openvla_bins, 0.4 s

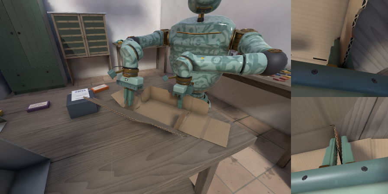R -77 23 586, -11 93 35, -82 -28 50, 11. L 172 42 646, 1 88 47, 58 -39 71, 3. Base. Camera 365, -1 -88 -48

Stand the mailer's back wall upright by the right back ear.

129 128 128 127 127 129 0 128 128 128 128 128 128 0 128 128 128
